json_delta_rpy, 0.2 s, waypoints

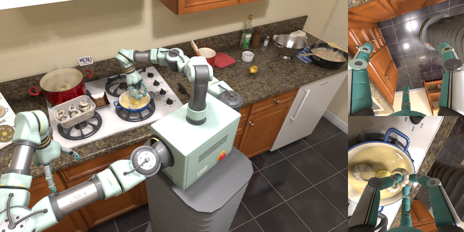R 565 -135 1040, -34 -13 -93, -89 36 27, 19, tips 0 -19 147, 13 8 146, -16 9 147. L 297 432 1158, 0 0 -100, 0 -100 0, 142, tips 0 82 147, 71 -41 147, -71 -41 147. Base. Camera -360 464 1930, 53 -49 -69, -67 -74 2

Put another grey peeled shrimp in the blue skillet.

{"right": {"position": {"x": 6.8, "y": 12.9, "z": -5.2}, "rotation": {"roll": 0.1, "pitch": -0.3, "yaw": 0.1}, "grip": 0.03, "thumb": {"thumb_x": 0.0, "thumb_y": 4.5, "thumb_z": -1.9}, "index": {"index_x": -2.1, "index_y": -3.0, "index_z": -1.0}, "middle": {"middle_x": 4.6, "middle_y": -5.4, "middle_z": -2.4}}, "left": {"position": {"x": 0.1, "y": -0.6, "z": 0.2}, "rotation": {"roll": 0.1, "pitch": 0.0, "yaw": 0.0}}, "base": {"forward": 0.0, "left": 0.1, "turn_left": 0.0}}
